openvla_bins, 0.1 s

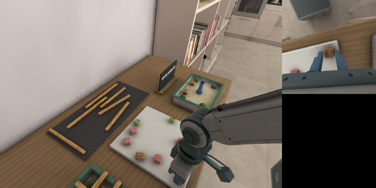R 121 248 493, -4 78 62, -67 44 -60, 31. Base. Camera 537, 4 -79 -62

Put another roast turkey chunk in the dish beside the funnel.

128 130 130 128 128 128 72 128 128 128
